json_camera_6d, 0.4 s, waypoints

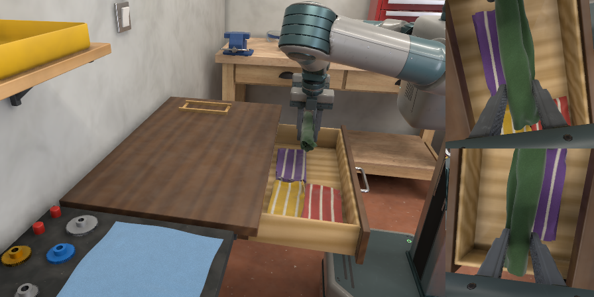R 315 -107 1344, 0 95 31, -97 -7 21, 34. L 281 -40 1206, 3 83 56, 97 10 -20, 42. Base. Camera 1333, 1 -89 -45
{"right": {"position": [0.315, -0.107, 1.344], "rotation": [-0.224, 0.306, -0.925, -0.975, -0.071, 0.212], "gripper": 0.034}, "left": {"position": [0.281, -0.040, 1.206], "rotation": [0.224, -0.556, 0.800, 0.974, 0.099, -0.203], "gripper": 0.042}, "base": [0.000, 0.000, 0.000]}

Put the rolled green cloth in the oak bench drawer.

{"right": {"position": [0.357, -0.049, 1.366], "rotation": [-0.224, 0.304, -0.926, -0.974, -0.058, 0.217], "gripper": 0.025}, "left": {"position": [0.323, 0.019, 1.229], "rotation": [0.221, -0.553, 0.803, 0.974, 0.086, -0.209], "gripper": 0.033}, "base": [0.000, 0.000, 0.000]}
